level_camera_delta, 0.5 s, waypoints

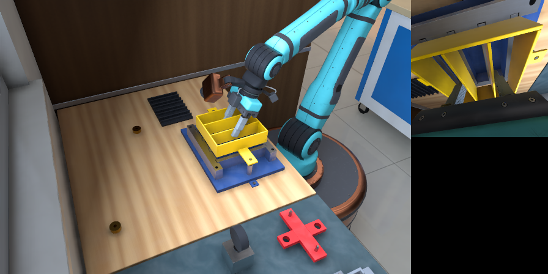R 77 666 808, -38 91 -17, 40 0 -92, 56. Camera 765, 0 66 75, 100 0 0

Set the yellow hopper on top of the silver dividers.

R500511500500500500490
